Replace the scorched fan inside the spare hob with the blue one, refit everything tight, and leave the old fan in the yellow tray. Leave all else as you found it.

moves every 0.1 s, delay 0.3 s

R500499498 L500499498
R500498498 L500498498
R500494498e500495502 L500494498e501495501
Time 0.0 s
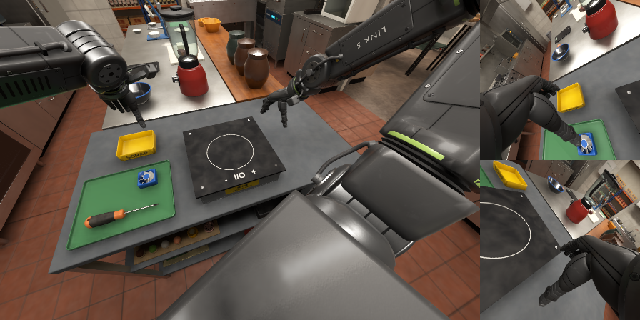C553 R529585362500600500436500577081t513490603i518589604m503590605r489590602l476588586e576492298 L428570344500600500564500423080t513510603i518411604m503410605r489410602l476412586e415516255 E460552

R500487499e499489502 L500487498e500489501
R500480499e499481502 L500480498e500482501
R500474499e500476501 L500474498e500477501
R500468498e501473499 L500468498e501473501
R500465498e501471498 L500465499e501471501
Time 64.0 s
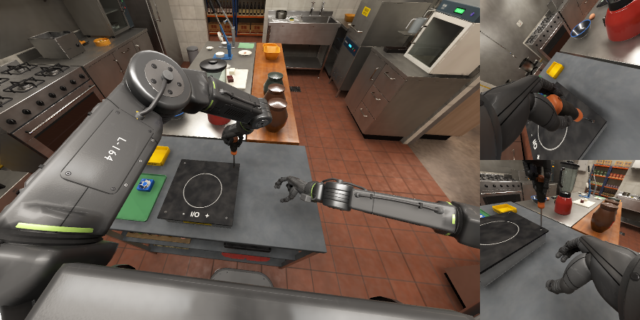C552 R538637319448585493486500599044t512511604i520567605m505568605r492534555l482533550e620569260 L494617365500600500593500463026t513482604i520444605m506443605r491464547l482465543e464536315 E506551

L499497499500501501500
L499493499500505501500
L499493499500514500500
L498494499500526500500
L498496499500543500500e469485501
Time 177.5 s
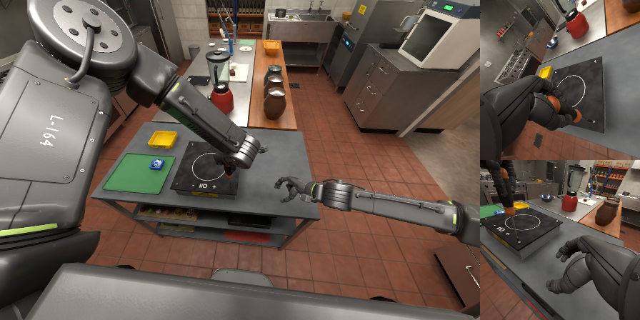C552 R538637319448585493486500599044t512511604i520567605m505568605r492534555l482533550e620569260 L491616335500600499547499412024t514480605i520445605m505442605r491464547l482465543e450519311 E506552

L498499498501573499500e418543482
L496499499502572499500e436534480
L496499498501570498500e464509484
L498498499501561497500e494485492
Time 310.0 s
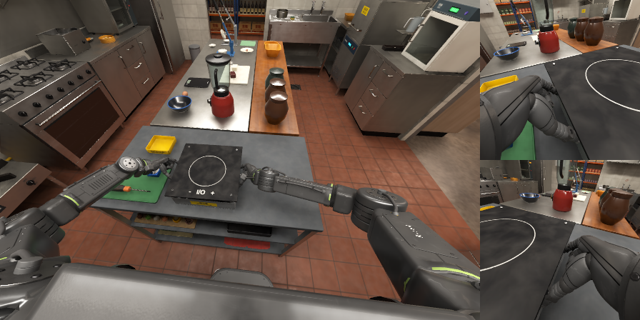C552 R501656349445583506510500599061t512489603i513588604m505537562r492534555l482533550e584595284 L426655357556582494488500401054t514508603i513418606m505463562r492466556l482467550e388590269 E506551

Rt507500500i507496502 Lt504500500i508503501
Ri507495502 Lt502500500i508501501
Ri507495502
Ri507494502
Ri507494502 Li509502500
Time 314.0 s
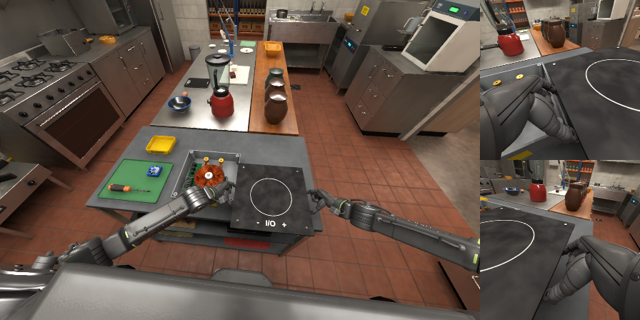C552 R572656317444583506510500599054t514493603i513582606m505537562r492534555l482533550e625574242 L496656325556583492488499401054t514507603i513418606m505463562r492466556l482467550e407614260 E506551

R512499489i508499501 Le519508500
Ri509499500 L514497493i508502501
R493498497i509499500
Ri509500500
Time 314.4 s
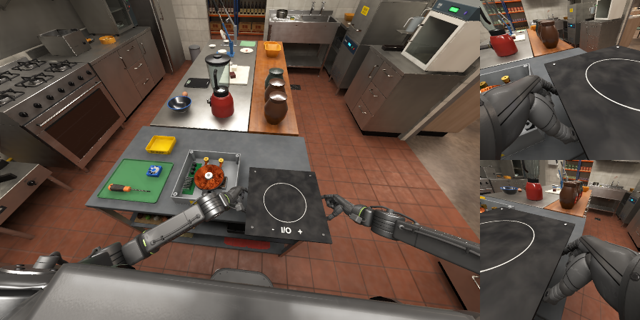C552 R584656311444583505510501599054t514493603i513582606m505537562r492534555l482533550e627569236 L509656319555583492488499401054t514507603i513418606m505463562r492466556l482467550e417620259 E506551

hold
hold
R504498492i508499501 L518497491
R517499487i508498501 L530498485500502499500
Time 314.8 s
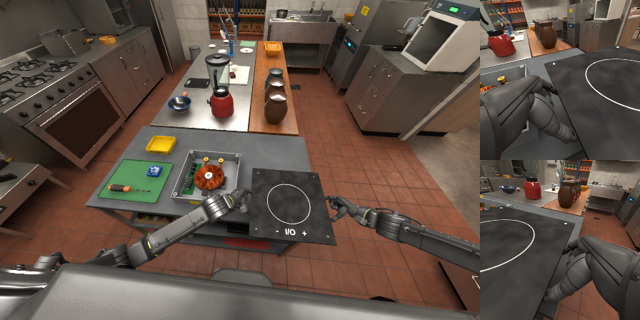C552 R586656310444583505511501599053t513494603i513582605m505537562r492534555l482533550e627568235 L511656318555583492488499401054t514507603i513418606m505463562r492466556l482467550e419621258 E506551

R526500483500497501500i508497501 L539499481i508502501
R528502482 L541501480
R523506483499497501500i508497501 L537505482499503500500
R517511487498497500500 L530510486498503500500e525506501
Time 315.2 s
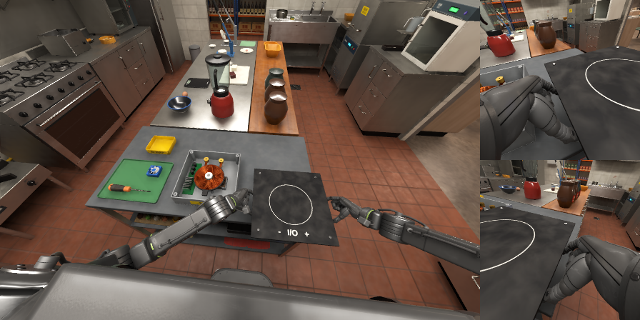C552 R590656309444583505510501599054t513494603i513584605m505537562r492534555l482533550e628567234 L514656317556583492488499401054t514507603i513417606m505463562r492466556l482467550e422622257 E506551

R508518491497498500500i508496502 L521517490497503500500e518504504
R501524495496498500500 L514522493496502500500e514502505
R496528497496497500500i508495502 L509527496496502500500
R493530499495497500500 L507528497495502500500
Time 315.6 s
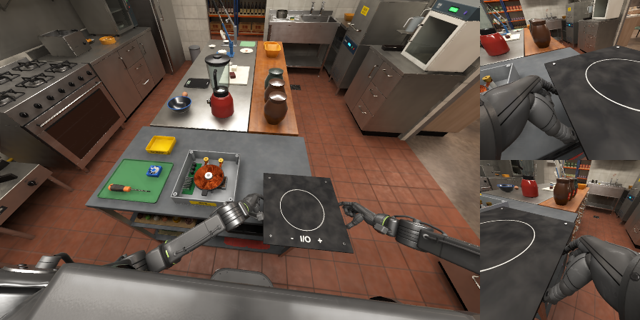C552 R599658304444583504510502599053t513494603i513582605m505537562r492534555l482533550e627565232 L524658312555583491488498401054t514507603i513417606m505463562r492466556l482467550e430625255 E506552

R492529500495497501500 L506528498495502500500
R492526500495497501500 L505525498495502500500
R491522500495498501500i508496501 L504521498495502500500
R491517500495498500500 L504516498495502500500
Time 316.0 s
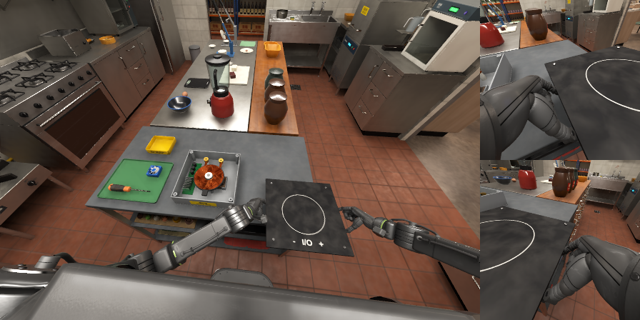C552 R602666303444583500510507599054t514493603i513582606m505537562r492534555l482533550e626570235 L527667311555583487488493401054t514507603i513417606m505463562r492466556l482467550e433626255 E506551

R492512500496500500500i508497501 L503511498496500500500
R494508499497503500500 L502507498498496499500
R496504499499510501500 L500503497499490499500t503500499
R498502498501515500500 L498501497501485499500i506502500
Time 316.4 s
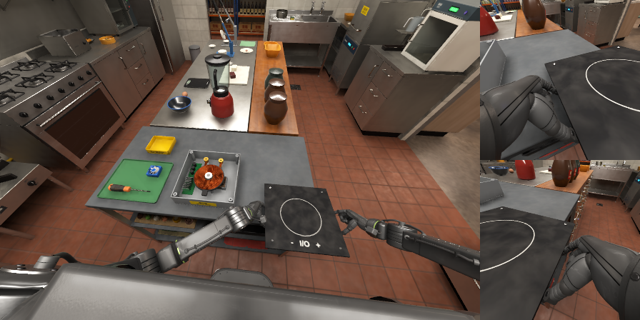C552 R602675302443582495511513599053t514493603i513582606m505537562r492534555l482533550e624576240 L526675311554582482488486402054t514507603i513417606m505463562r492466556l482467550e435626256 E506551

R499501497506515499500 L497501497506485500500i505502500
R499502497511512498500i502498501 L497502497512487500500t507501500i504501500
R498504496517507496500i500499500 L498504496518492501500t508501500i502500500e513504469
R499506496520504494500i498500500 L499506496521496501500t508501500i500500501
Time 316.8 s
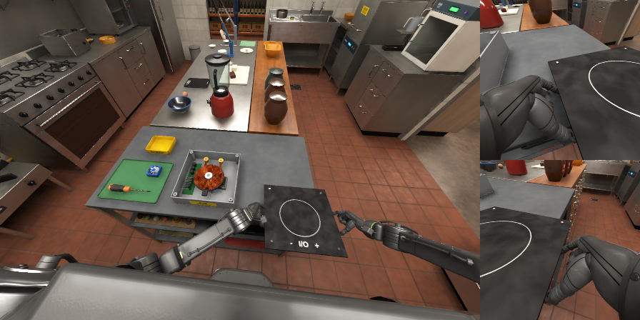C552 R602677302442582499520516597053t511493603i518581606m505537562r492534555l482533550e624578239 L526677311556581485497484401053t511506603i517418606m505463562r492466556l482467550e438627252 E506551

R500507496521502493500i498501499 L500507496522499502500i499501500
R501506496520502494500i498502499e479533469 L501506496520500501500i498501500
R500504497514501496500i499502499e484524478 L501504496514500501500i498501500
Ri497505499e490514487 Li498500500
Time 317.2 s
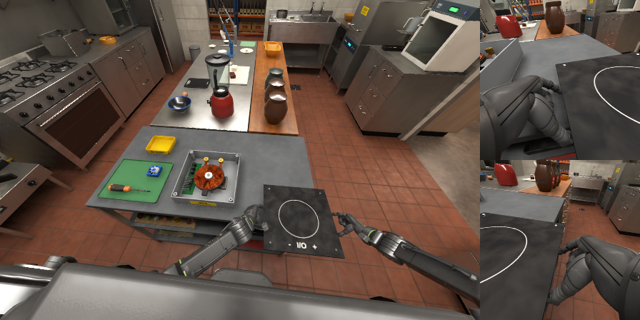C552 R602679303445582515528501596052t508494603i518579607m505537562r492534555l482533550e621585229 L525679311556583504508500400052t508506602i519419606m505463562r492466556l482467550e441628243 E506552

Ri497507498 Li496496499
R498499500501501499500i497507498 Li496493498
Li497492498
hold
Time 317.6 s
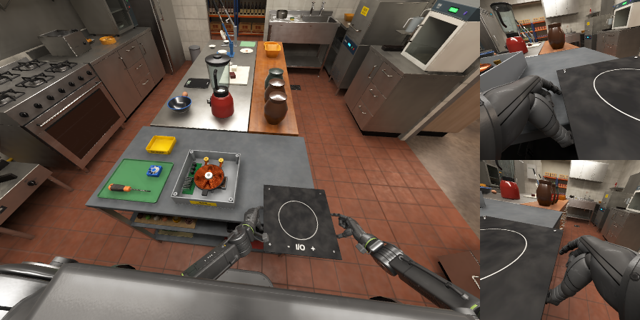C552 R603681303450581529528483595053t510493603i516582606m505537562r492534555l482533550e616593222 L525681311555581518507517402052t510506602i517420606m505463562r492466556l482467550e445628236 E506552

hold
hold
R503498500501494500500 L495499500500507499500
R508496500500487500500 L490497501500513499500
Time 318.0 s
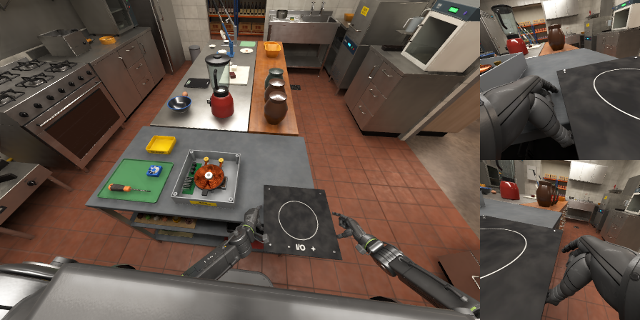C552 R603681302450581530528482594057t511493603i513589604m505537562r492534555l482533550e616593221 L525681311555581519507518402057t510506602i513411604m505463562r492466556l482467550e445628236 E506551

R511489499499485500500 L487490502500516500500
R511480499498487500500 L487481502498513500500
R509470498497491501500t498498500 L490471501497509500500t499502501
R505464498497495501500t497497500 L494465499497505500500t497503501
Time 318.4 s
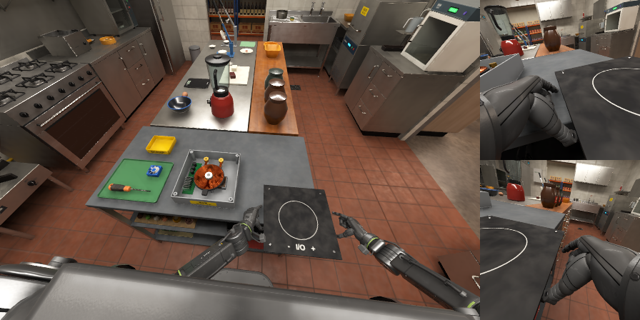C552 R604680303448581527520481596057t515493603i513589604m505537562r492534555l482533550e617592224 L524680312557581515499519402057t515507602i513411604m505463562r492466556l482467550e441628239 E506552

R502471498t497497500 L497472497t497503501
R500482498 L498483498
L499493498499500500500t499501500
R499496499500500500500
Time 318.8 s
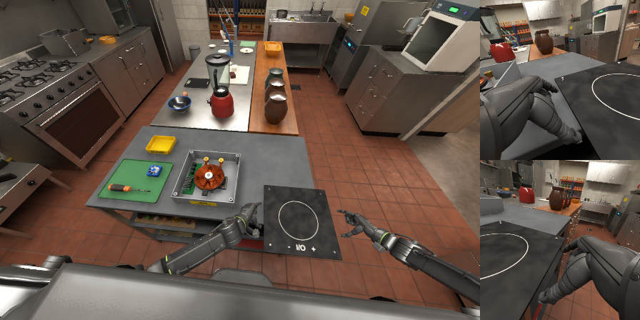C552 R607672302445582519511484598060t514490603i513589604m505537562r492534555l482533550e622584227 L521671312558581507489516402060t514509603i513411604m505463562r492466556l482467550e430626247 E506551

hold
hold
R499499499
hold
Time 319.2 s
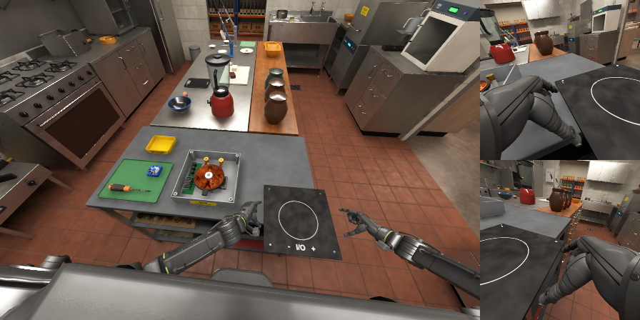C552 R608669302445582519511485598061t513490603i513589604m505537562r492534555l482533550e624580227 L521669311557582506489515402061t513511603i513411604m505463562r492466556l482467550e428625249 E506552

R498499499 L498499499
L497499500
hold
hold
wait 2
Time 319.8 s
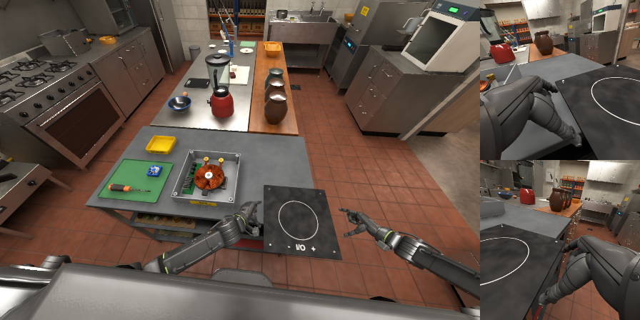C552 R607669302445582519511485598061t513490603i513589604m505537562r492534555l482533550e624579227 L521669311557582506489515402061t513511603i513411604m505463562r492466556l482467550e428625249 E506552

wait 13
Ri501500500m500500506
Ri504500500m499506523
Ri506500501m499528539
Ri506500500m500547536
Rm500542521
Rm502530505
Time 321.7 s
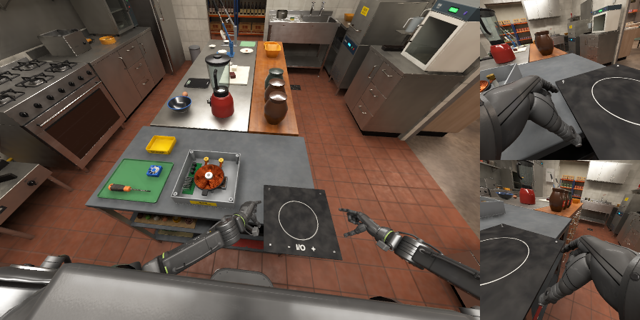C552 R607669302445582519511485598060t513490603i514589604m505536570r492534555l482533550e624579227 L521669312557582506489515402061t513511603i513411604m505463562r492466556l482467550e428625249 E506552

Rm501514500
hold
hold
hold
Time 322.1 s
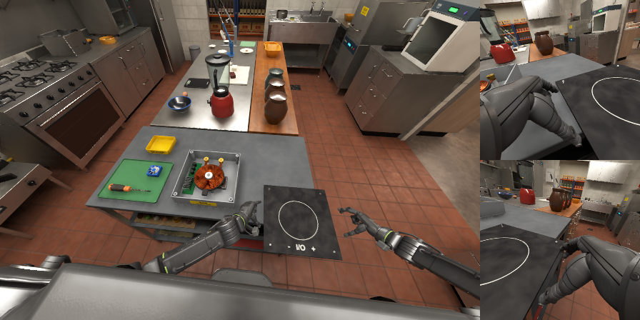C552 R607669302445582519511485598081t513490603i520588604m504583606r492534555l482533550e624579227 L521669312557582506489515402061t513511603i513411604m505463562r492466556l482467550e428625249 E506552

hold
Re498504495
Re496508490
Re494512486
Re493513485
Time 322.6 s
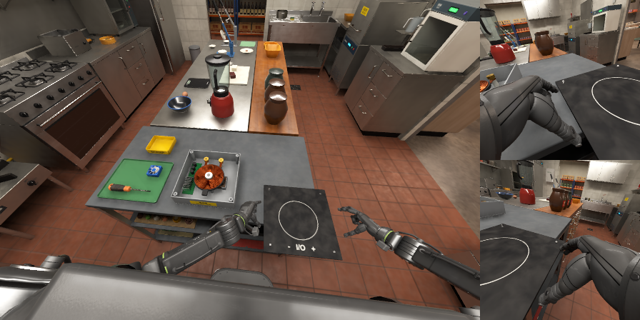C552 R607669302445582519511485598081t513490603i520589604m505590606r492534555l482533550e624579227 L521669312557582506489515402061t513511603i513411604m505463562r492466556l482467550e428625249 E506552

R500495499t499508502i500494502m500497500e494509485 L499497499t500497501i500502501
R500477498t499510502i500490502m500495500e503489486 L499483499t500492501i500508501e494497506
R498457499i500491501 L498468499t500489498i500511496e491496510
R488447500t500505500m500496500 L497456500t499489494i499511493e489495512
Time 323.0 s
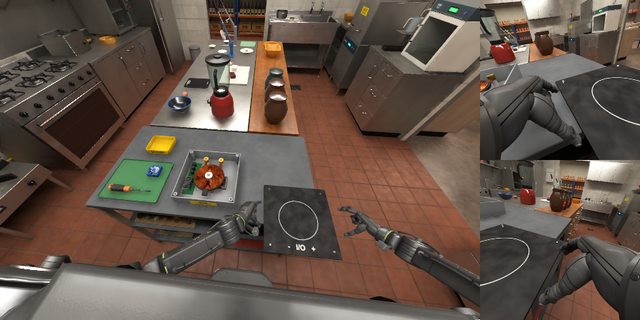C552 R607669302445581518511485598081t513490603i520589604m505590606r492534555l482533550e622582223 L521669312557582506489515402061t513511603i513411604m505463562r492466556l482467550e428625249 E506552

R475447502501499499500t500503500i500496500m500496500 L496452500t500488488i500511487e489495512
R458457504501498499500t500502500i500495500m500496500 L494453501t500490491i500507494r500500499e489494512
R445466506501497499500t500504500i500495500m500495500 L490456502500501501500t500487499i501512498m500501499r500500498l500500499e487493514
R437473507502497499500i500496500m500495500 L484461505501504503500t500500498i500500498m500501500r500500499e482489520
